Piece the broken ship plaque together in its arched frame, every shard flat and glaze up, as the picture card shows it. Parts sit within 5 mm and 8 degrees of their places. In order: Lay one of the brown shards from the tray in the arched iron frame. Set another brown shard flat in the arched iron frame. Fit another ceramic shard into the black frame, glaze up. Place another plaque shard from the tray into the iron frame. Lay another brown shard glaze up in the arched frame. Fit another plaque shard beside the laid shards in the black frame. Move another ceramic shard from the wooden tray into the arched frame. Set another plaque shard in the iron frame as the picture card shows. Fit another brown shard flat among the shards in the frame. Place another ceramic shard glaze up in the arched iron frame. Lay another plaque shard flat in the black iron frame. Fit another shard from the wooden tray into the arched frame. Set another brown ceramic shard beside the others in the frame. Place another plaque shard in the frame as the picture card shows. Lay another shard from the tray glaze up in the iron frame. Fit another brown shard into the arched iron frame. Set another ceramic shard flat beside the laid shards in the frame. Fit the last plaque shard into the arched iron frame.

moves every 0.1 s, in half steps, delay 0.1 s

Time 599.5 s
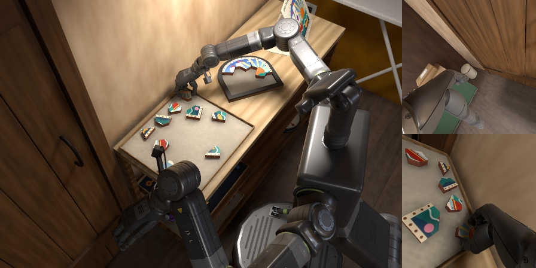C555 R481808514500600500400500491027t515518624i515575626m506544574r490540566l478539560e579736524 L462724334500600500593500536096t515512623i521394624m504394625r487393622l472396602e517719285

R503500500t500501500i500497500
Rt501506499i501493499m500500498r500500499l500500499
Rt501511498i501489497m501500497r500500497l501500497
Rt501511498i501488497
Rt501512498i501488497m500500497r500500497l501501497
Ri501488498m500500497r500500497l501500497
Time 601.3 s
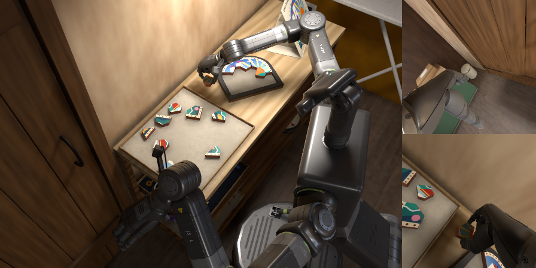C555 R507794525500600500420500560025t514519624i515573625m506545563r490542556l478542551e602732528 L462724334500600500593499536096t515512623i521394624m504394625r487393622l472396602e517719285

R616502546498594499500
R619506546500596497500
R616512546500594497500
R613516543500590497500
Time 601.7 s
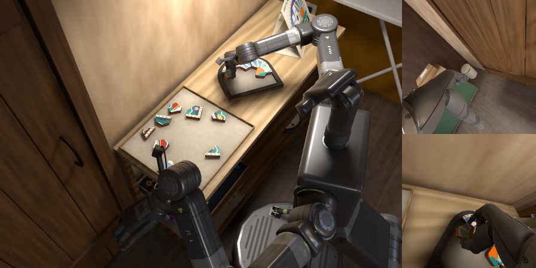C555 R531795535499600500477499597025t514519624i515573625m506545563r490543556l478542551e614736529 L462724334500600500593500536096t515512623i521394624m504394625r487393622l472396602e517719285

R597516538500578497500
R578514529498564496500
R550510519498542499500
R526506509498520499500
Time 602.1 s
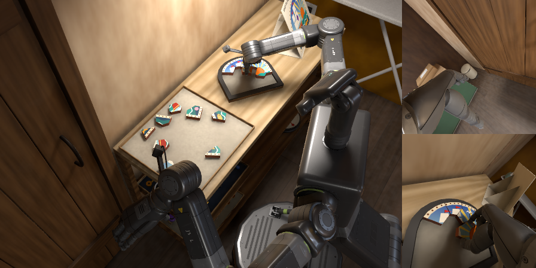C555 R550798543499600500529500596025t514519624i515573625m506545563r490543556l478542551e620739528 L462724334500600500593500536096t515512623i521394624m504394625r487393622l472396602e517719285

R512502502500508497500
hold
hold
hold
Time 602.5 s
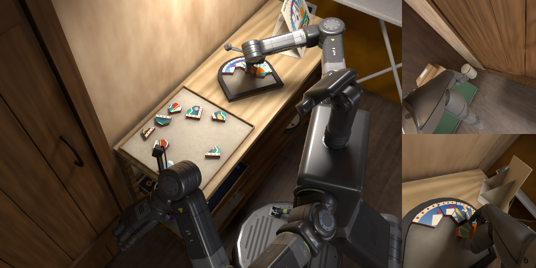C555 R552799544500600500535500594025t514519624i515573625m506545563r490543556l478542551e621740528 L462724334500600500593500536096t515512623i521394624m504394625r487393622l472396602e517719285

hold
R498498499
hold
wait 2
R500508500t501510498i502489498
